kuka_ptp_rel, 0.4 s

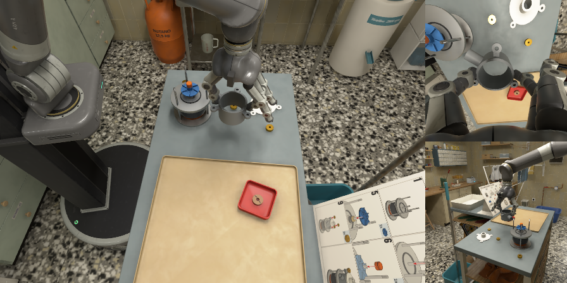R joints 29 20 16 92 -29 81 -10, 588 -148 1026, 0 0 -100, 92 -40 0, 72, tips 0 -51 176, 30 103 173, 0 44 178, -30 103 173. Torso joints 676. Camera 476 -603 1563, 6 53 -85, 99 -14 -2

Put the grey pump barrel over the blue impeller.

PTP_REL {A1 -0.16, A2 -10.52, A3 2.44, A4 1.92, A5 -1.27, A6 10.53, A7 -15.60}
GRIP(57.2)
SET_ring({ring_x 0.0, ring_y -1.5, ring_z 0.9})
